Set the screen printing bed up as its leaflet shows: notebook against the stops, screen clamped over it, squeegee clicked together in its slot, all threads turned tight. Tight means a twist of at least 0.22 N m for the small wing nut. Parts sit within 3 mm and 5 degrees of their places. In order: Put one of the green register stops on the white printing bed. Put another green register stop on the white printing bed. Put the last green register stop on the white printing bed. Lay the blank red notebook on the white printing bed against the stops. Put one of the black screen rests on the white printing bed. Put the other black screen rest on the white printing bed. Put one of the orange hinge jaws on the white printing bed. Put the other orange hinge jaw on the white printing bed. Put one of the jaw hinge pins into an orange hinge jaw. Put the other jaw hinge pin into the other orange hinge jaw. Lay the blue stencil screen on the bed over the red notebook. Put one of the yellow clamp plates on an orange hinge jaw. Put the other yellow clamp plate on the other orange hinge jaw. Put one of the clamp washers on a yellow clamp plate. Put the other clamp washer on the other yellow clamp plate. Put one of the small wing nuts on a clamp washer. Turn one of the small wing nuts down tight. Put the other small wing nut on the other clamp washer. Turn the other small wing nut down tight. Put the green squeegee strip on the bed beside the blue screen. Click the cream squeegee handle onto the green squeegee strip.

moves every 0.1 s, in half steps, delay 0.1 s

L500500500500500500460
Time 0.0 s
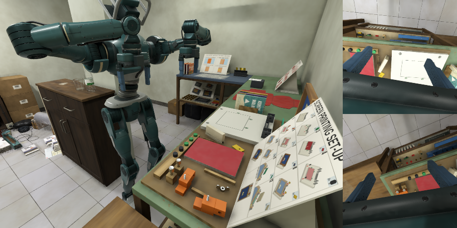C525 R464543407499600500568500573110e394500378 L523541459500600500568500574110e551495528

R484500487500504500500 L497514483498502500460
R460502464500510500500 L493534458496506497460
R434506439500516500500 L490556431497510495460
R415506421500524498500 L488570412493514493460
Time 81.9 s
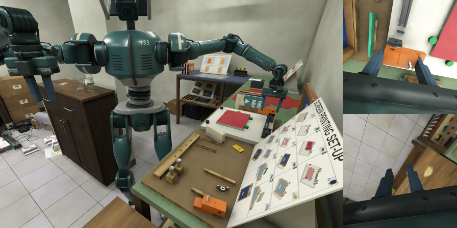C525 R400543367500600500599500512029e334508400 L636590453500600501418500557062e580503492

hold
hold
hold
L500512500
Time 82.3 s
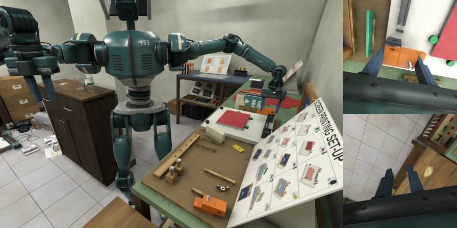C525 R400543367500600500599500512029e334508400 L636591454500600501418500558062e580504492

L500526500
L500534500
L500532502
L500524500
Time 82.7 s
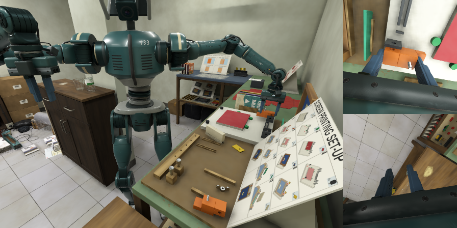C525 R400543367500600500599500512029e334508400 L636595454500600501418500558062e581505490

L500516500
L500508500
hold
hold
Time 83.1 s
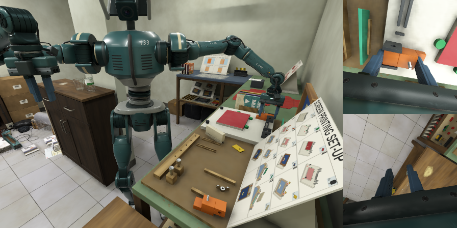C525 R400543367500600500599500512029e334508400 L636600454501600501418500558062e582506488

L500502500500500500510
hold
hold
hold
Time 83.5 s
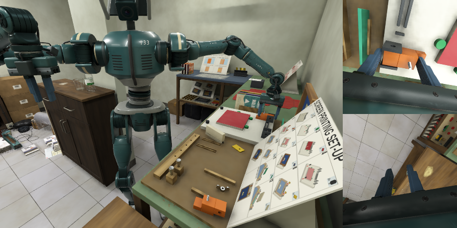C525 R400543367500600500599500512029e334508400 L636600454501600501418500558072e582506488

L500496500
L500478500
L495458495e490492523
L471450470500508500500
L442454439500518500474
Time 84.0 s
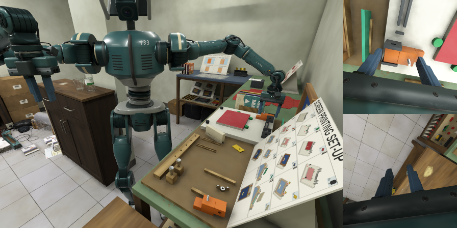C525 R400543367500600500599500512029e334508400 L636597454501600501418500558072e581505490

L424474417502524500500
L417492408502526500500
L416500405500528502500
L414502405500528502500
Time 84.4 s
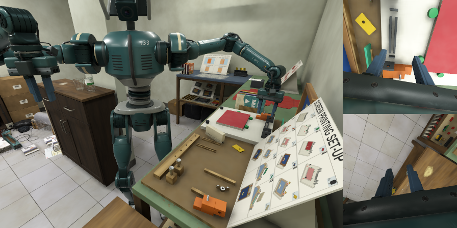C525 R400543367500600500599500512029e334508400 L621589437501600502428500570050e580502491

L412502405500530500500
L414502405500530500500
L412500403500532502500
L416500405500532502500
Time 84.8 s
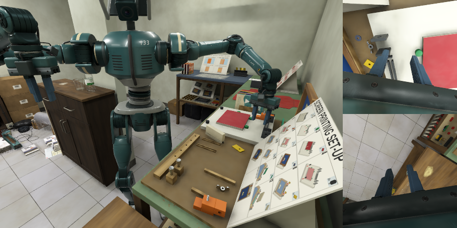C525 R400543367500600500599500512029e334508400 L603590416501600501446499584046e584506482

L416500405500532500500
L414502405500532500500
L414502405500534500500
L416500405500532500500e497540404
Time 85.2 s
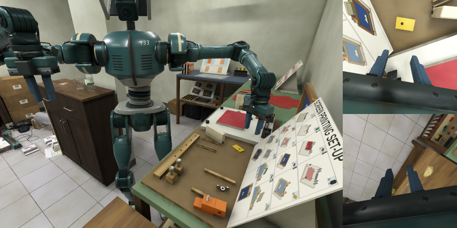C525 R400543367500600500599500512029e334508400 L584590395501600502467499594046e587514466

L416500403500532500500e490534401
L416500403500534500500e481530395
L416502405500532500500
L414500405498532502500
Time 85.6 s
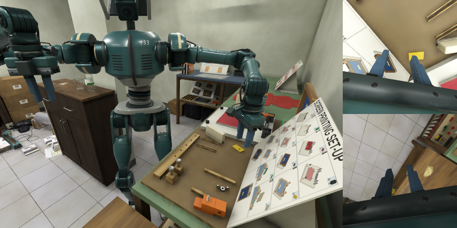C525 R400543367500600500599500512029e334508400 L566591374501600502491498600046e585522444

L414500405498532502500
L414500403500530500500
L414502403500528500500
L414502403498528500500
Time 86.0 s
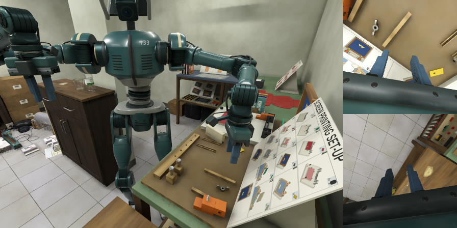C525 R400543367500600500599500512029e334508400 L548591353501600502515498599046e575527421

L416506405498528500500
L417510408498526500500
L436528427498520500500
L458540452498514500500
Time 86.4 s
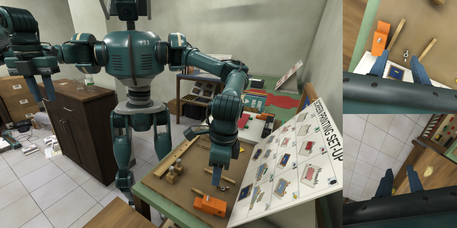C525 R400543367500600500599500512029e334508400 L530592332501600502534498594046e556530401

L482532476
hold
hold
hold
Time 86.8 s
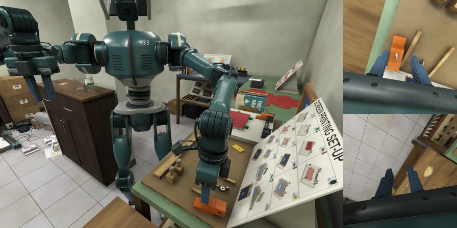C525 R400543367500600500599500512029e334508400 L524598326501600502540498591046e547532395

L500502500
hold
L503512494
L506532487
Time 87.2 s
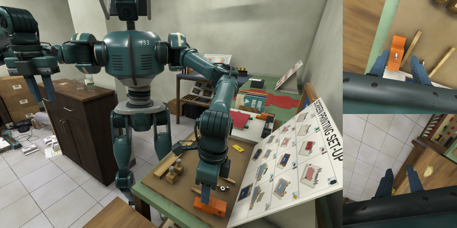C525 R400543367500600500599500512029e334508400 L524598326501600501540499592046e548532395

L509542485498500502500
L504538489
L503524494
hold
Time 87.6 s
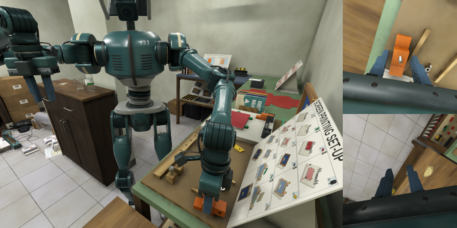C525 R400543367500600500599500512029e334508400 L526606324500600500540500592046e544535394

hold
L500500500500500500460
L500500500500500500460
L500500500500500500460
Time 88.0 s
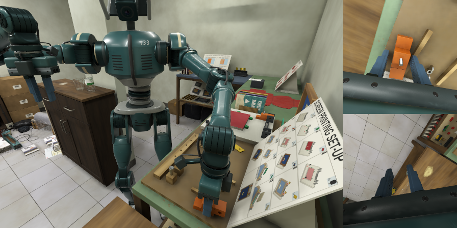C525 R400543367500600500599500512029e334508400 L526607323500600500540500592041e543536394

hold
hold
hold
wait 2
L508476512
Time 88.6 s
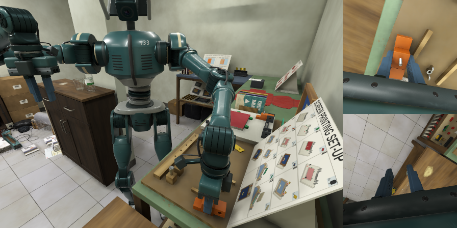C525 R400543367500600500599500512029e334508400 L526607323500600500540500592029e543536394

L521454528500502500500
L544452557500504500500
L565466587502506500500
L577476601502506500500
